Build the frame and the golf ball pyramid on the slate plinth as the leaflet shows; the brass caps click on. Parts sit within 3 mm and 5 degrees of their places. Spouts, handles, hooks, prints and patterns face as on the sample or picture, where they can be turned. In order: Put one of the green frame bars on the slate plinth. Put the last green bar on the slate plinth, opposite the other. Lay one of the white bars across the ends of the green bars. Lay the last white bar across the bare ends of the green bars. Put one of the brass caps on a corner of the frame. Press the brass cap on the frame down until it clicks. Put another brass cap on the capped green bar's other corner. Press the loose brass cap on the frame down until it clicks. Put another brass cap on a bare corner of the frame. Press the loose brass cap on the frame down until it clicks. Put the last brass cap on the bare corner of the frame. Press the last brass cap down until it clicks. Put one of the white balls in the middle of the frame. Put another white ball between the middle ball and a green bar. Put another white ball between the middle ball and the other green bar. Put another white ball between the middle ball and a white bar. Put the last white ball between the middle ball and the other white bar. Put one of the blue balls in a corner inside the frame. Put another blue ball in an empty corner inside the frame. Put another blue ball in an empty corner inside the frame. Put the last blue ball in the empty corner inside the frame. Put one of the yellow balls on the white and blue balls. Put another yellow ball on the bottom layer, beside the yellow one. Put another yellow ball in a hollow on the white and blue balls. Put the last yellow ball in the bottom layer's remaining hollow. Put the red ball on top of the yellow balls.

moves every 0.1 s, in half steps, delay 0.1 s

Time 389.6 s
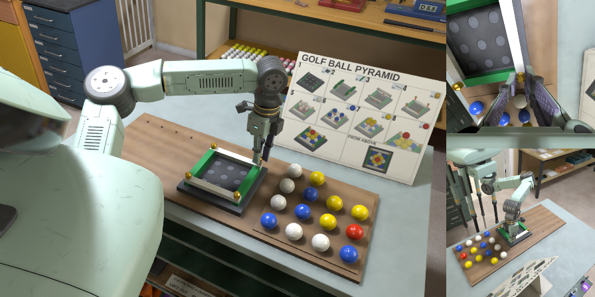C540 R531656429500600500562500578014e442603416

R500508500
hold
hold
R500502500500500500510
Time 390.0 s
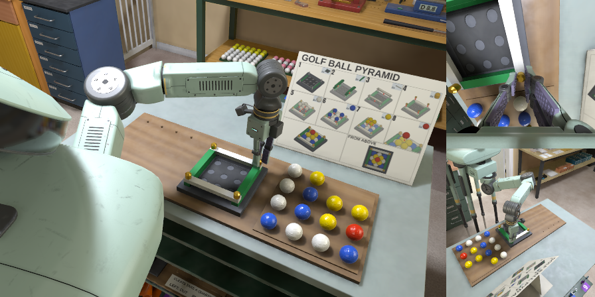C540 R531658429500600500562500578014e442603416

R500502500500500500507
hold
hold
R500494500
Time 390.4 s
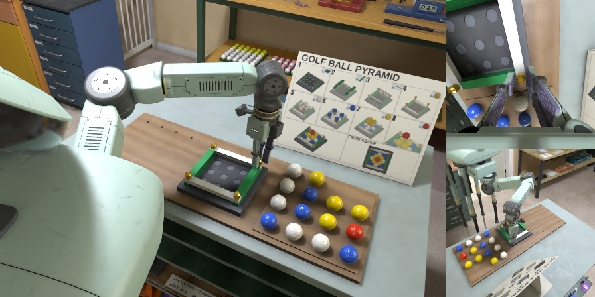C540 R531658429500600500562500578022e442604416

R500486500
R502482503
R506482508
R506488508
